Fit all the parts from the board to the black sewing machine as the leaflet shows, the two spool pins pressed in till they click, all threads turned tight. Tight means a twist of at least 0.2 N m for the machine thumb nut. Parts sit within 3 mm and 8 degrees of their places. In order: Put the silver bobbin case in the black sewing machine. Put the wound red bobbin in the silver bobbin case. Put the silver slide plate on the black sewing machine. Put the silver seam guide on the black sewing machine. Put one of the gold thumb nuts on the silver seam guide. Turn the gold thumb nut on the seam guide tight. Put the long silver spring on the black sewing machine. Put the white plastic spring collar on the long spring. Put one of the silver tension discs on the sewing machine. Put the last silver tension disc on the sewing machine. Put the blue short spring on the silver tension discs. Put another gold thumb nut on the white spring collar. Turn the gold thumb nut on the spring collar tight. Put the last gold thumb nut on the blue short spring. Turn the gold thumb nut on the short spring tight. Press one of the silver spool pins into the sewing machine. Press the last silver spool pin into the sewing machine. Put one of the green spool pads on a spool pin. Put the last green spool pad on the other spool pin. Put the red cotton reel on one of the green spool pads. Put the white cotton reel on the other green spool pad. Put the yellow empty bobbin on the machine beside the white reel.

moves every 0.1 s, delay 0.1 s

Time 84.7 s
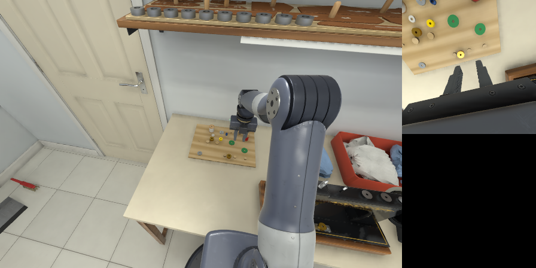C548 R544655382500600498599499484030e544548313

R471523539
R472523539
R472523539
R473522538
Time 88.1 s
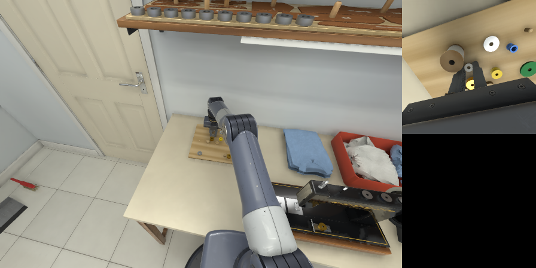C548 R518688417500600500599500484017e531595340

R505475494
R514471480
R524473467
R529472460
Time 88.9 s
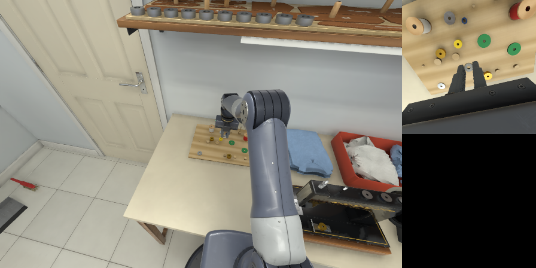C548 R535667395499600501599501484017e541558323

R530473459
R529474459
R529474460
R529473460
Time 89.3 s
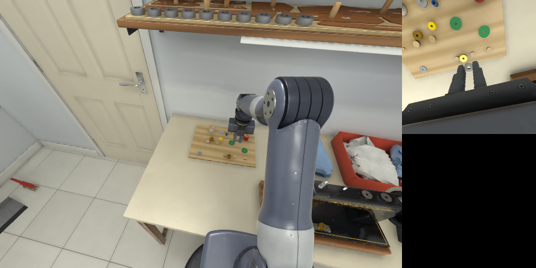C548 R546657380499600501599501484017e545546312

R530473459
R530473459
R529473460
R529473460
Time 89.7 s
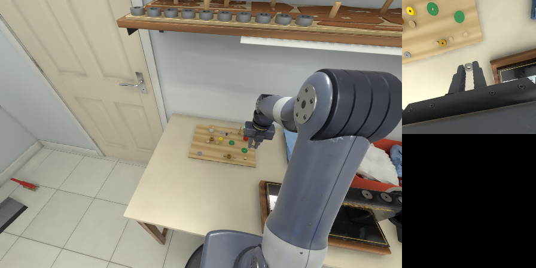C548 R560644360499600501599501484017e551533291

R530473459
R530473460
R529473461
R529472461
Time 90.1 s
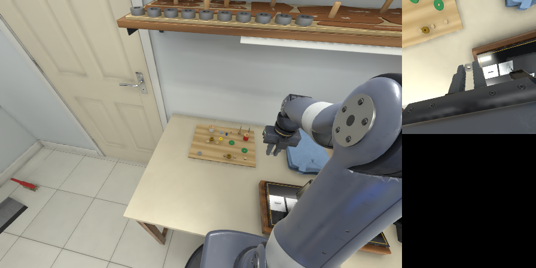C548 R573632343499600501599501484017e551527273

R529471462
R530470463
R530470463
R529473463
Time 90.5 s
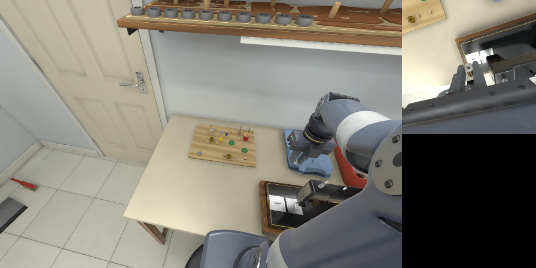C548 R585620327499600501599501484017e547525258

R528476464
R522486471
R515495479
R508500487
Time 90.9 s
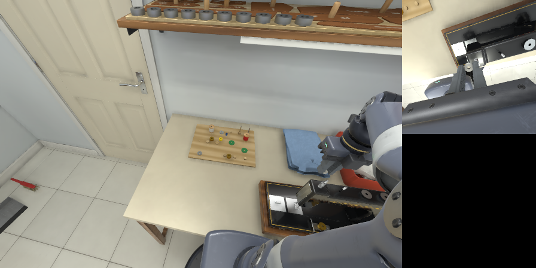C548 R595612314499600501599501484017e544525253

R504500493
R502500497499500500500
hold
hold
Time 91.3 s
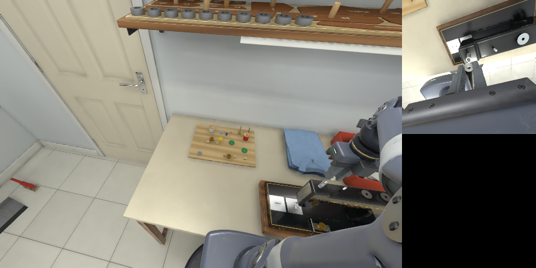C548 R597612310500600500599500484017e543525252

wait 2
R500500501
hold
R500500501
hold
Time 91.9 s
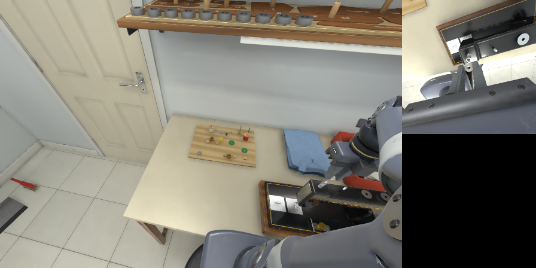C548 R597612311500600500599500484017e543525252

hold
hold
R500506499
R500512498
R500512499
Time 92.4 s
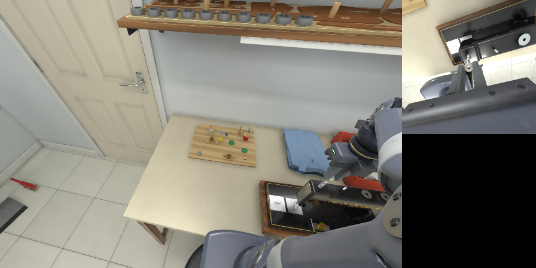C548 R597614310500600500599500484017e543525253

R501509500501499499500
R501506500
R501505500500500500500
R500508501
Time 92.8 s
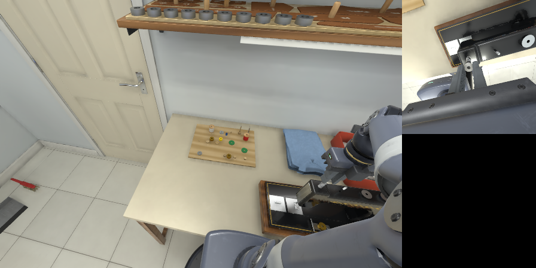C548 R597618310500600501599500484017e544525253

R500511500
R500507500
hold
hold
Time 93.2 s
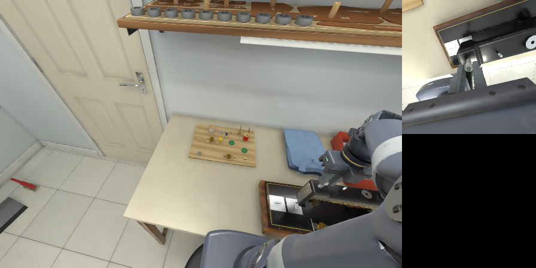C548 R597621310500600500599500484017e545525255

R500501500500500500510
R500501500500500500509
hold
hold
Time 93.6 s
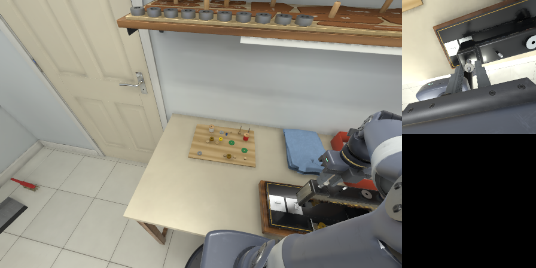C548 R597621310500600500599500484026e545525255

R500498500
R498488503
R494479508
R481485518
R468500527500500500512
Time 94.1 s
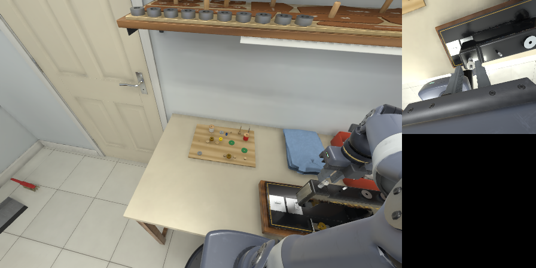C548 R595616313500600500599500484026e544525253

R461515530
R460525528
R461529527
R461530528
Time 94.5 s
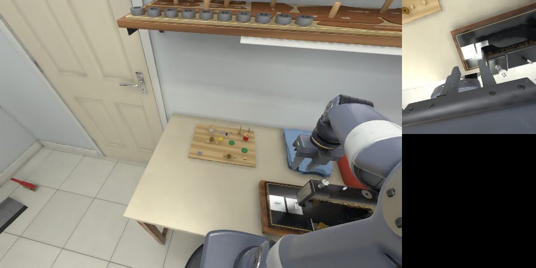C548 R580621324501600500599499484038e546525256

R461529528
R460529528
R461529529
R461528529
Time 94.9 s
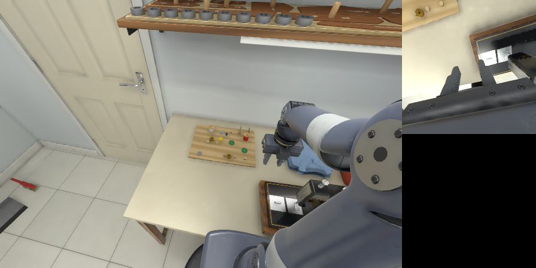C548 R563634336501600499599499484038e548526269

R461528530
R461528529
R461529530
R461528530
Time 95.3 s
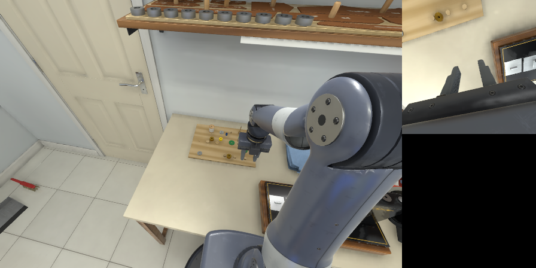C548 R544647350501600499599499484038e543533290

R461527529
R461527529
R461527530
R461528530
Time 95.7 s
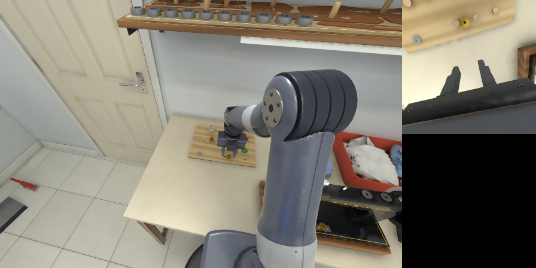C548 R529658361501600499599499484038e537539302

R462528529
R463526528
R462526529
R464525527
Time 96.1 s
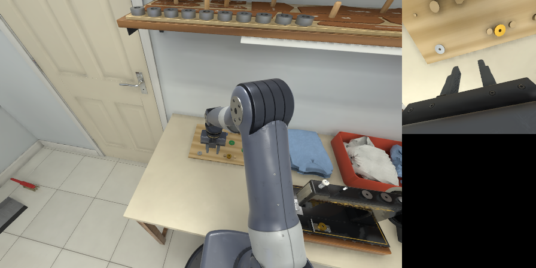C548 R512670374501600499599499484038e528552316

R471520521
R479515516
R490507508
hold
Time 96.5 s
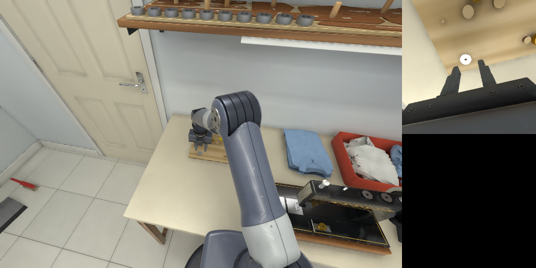C548 R499679384501600499599499484038e520564324

hold
hold
hold
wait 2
R501498498
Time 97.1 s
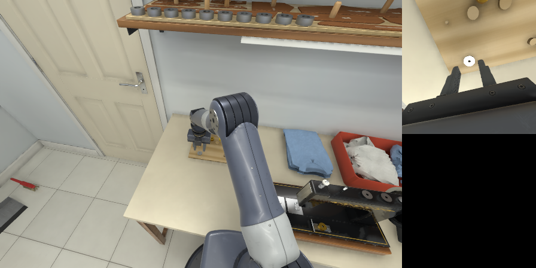C548 R498680385500600500599500484038e520565324

hold
hold
hold
R501508499
R501517499501500500500
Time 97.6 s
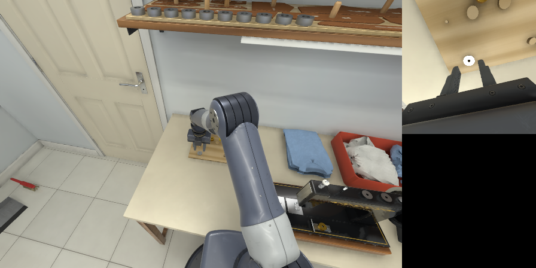C548 R498681384500600500599500484038e519566325

R501520499
R501516499
R501509499
hold
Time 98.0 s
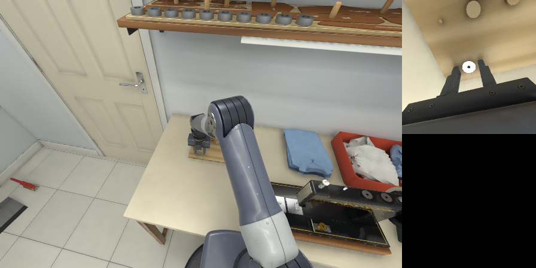C548 R498688384500600500599500484038e519570327

hold
R501499499500500500482
hold
hold
hold
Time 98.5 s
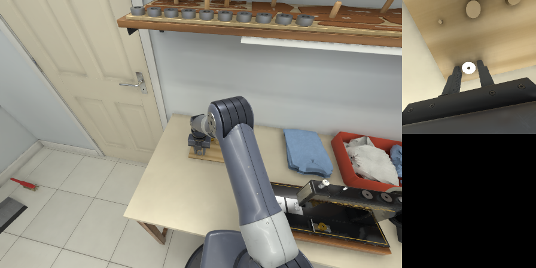C548 R498688384500600500599500484025e519570327

hold
hold
R500497499
R501487498
R505476496
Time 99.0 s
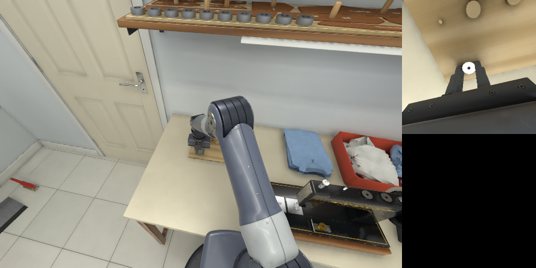C548 R498687384500600500599500484024e519569327

R519472487
R532473478
R539474474
R540474473
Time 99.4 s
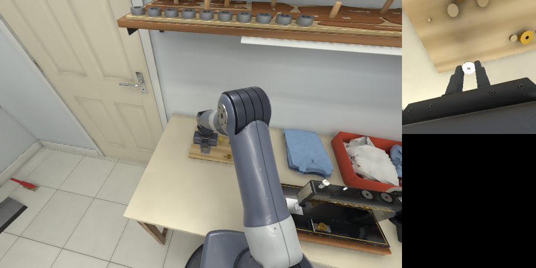C548 R508676378500600501599500484024e524559321

R539474473
R540474472
R540474472
R540474473
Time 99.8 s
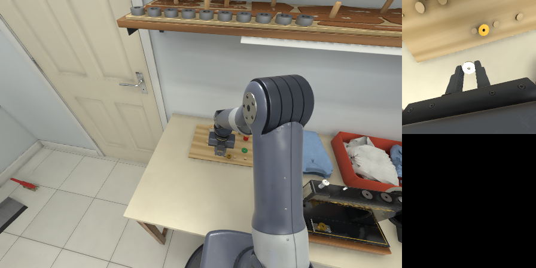C548 R525665367500600501599500484024e534546310

R540474473
R540474473
R539474473
R539474473
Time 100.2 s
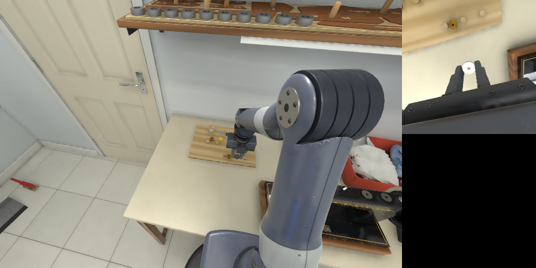C548 R542654355500600501599500484024e543536297

R540474473
R540474474
R540474474
R540474474499500500500
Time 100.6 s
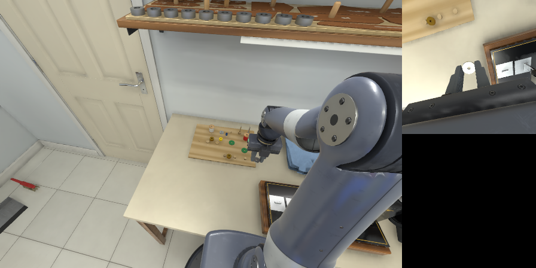C548 R561641343500600501599500484024e549528278

R539474475
R540473476
R542473476
R542473477
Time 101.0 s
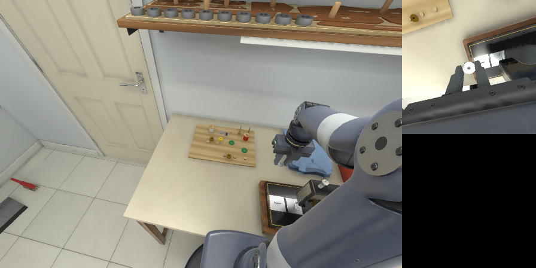C548 R576631333499600501599501484024e550526269

R543473479
R543475480
R545476480
R544480480
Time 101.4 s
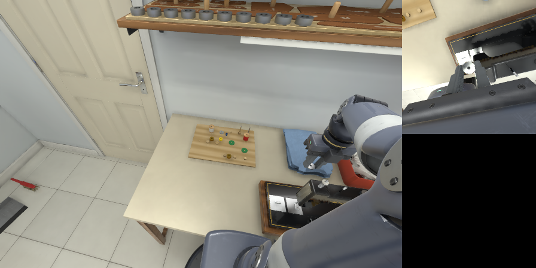C548 R594620324499600501599501484024e550526262

R541487474
R535494469
R525499472
R514502480
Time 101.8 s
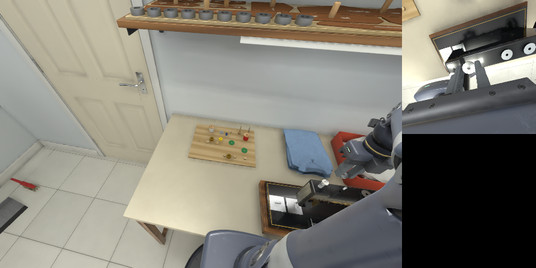C548 R612616311500600501599501484024e552526260

R507502488
R503501493
R501500497
hold
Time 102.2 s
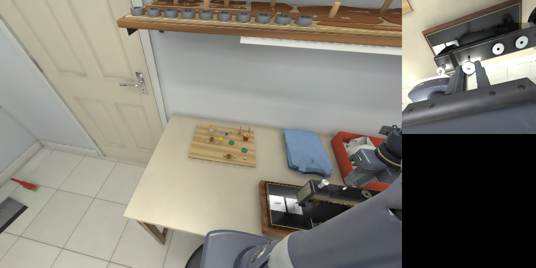C548 R614616308500600500599500484024e552525259

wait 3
R500500501
R500501501
hold
hold
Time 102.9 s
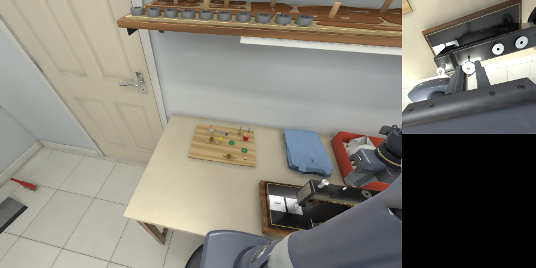C548 R614616308500600500599500484024e552525260

hold
R499506500
R499512499
R500512499
R500509499
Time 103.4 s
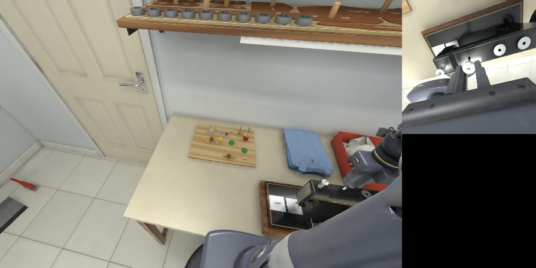C548 R613620308500600500599500484024e553526260

R500507500
R500507500
R500506501
R500504501
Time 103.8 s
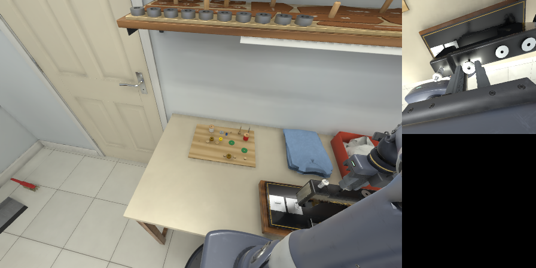C548 R613623308500600500599500484024e554526261

R500506500
R500510500
R500512500
R500513500
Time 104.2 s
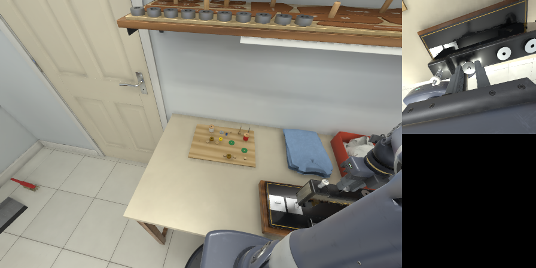C548 R613626308500600500599500484024e556526263

R500513500
R500511500
R500506500
hold
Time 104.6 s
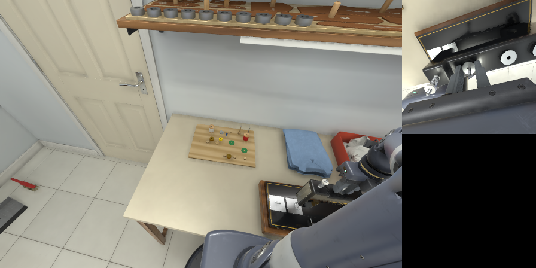C548 R613631308500600500599500484024e557527264

hold
R500500500500500500510
R500500500500500500507
hold
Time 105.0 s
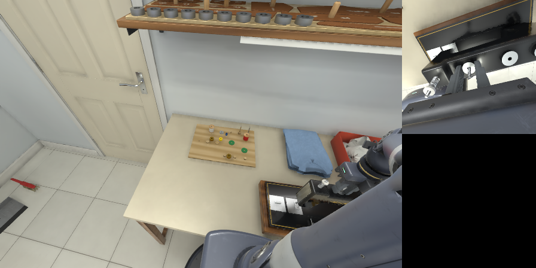C548 R613632308500600500599500484029e558527264

hold
R500498500
R500489504
R499480511
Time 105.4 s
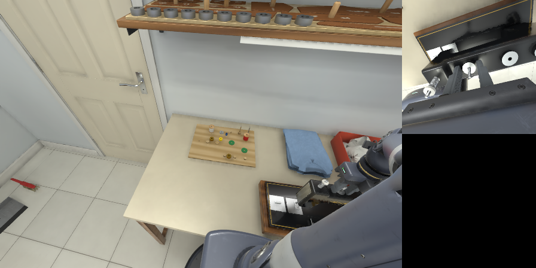C548 R613631308500600500599500484031e558527264

R492481526500499500500
R482488539501498500506
R473501543501497500500
R467512541501497500500
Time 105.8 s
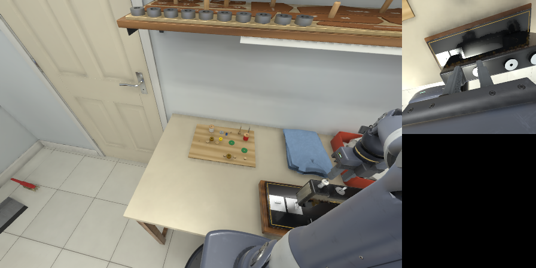C548 R610624319500600501599500486036e556527265

R465519540502497500500
R465521538502497500500
R466522539502497500500
R468522540501497501500
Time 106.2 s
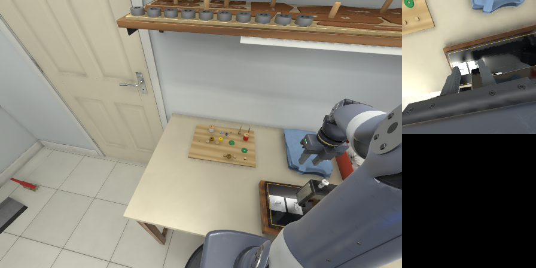C548 R595631336501600502600499490037e557528273

R468523541501497501500
R469522542502498500500
R469522542502498500500
R471521541502497500500
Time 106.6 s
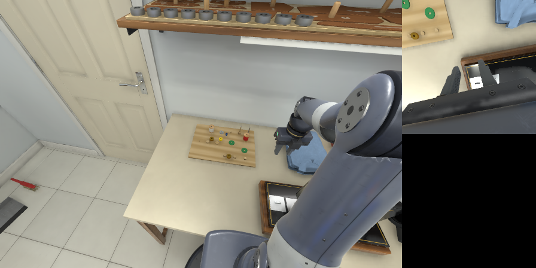C548 R581641354501600503600500494037e557533287

R471521542502497501500
R471520542502497501500
R470521542502497500500
R470521542502497500500
